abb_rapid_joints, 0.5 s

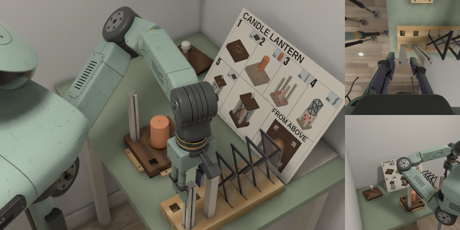R joints -5 117 58 121 51 100 -13, 355 -299 1003, 1 0 -100, 91 -41 1, 39. Torso joints 568. Base. Camera -184 -612 1855, 58 39 -72, 56 -83 0
MoveAbsJ [-5.1,116.8,58.5,120.7,51.0,100.2,-12.8], vmax, fine, tool0;
g_MoveTo 38.5;
Set_torso [567.6];
Set_base [0.0,0.0,0.0];

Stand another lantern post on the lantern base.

MoveAbsJ [-5.5,115.2,60.7,123.6,53.1,97.8,-13.3], vmax, fine, tool0;
Set_base [0.0,-0.1,0.0];
